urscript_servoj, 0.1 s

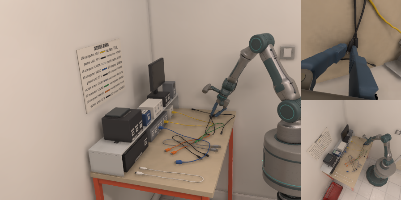R joints 29 27 120 51 17 12, 540 -223 836, 44 1 -90, 90 2 44, 13. Torso joints 79. Base. Camera 7 1621 1594, 46 -83 -31, -88 -46 -8
servoj([0.5123, 0.4656, 2.0881, 0.8881, 0.2939, 0.2108])
rq_move(219)
set_torso([0.079])
set_base([0.000, 0.000, 0.0000])

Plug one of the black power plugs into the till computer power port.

servoj([0.4963, 0.4659, 2.1045, 0.9041, 0.2779, 0.2056])
set_base([0.000, 0.000, 0.0002])
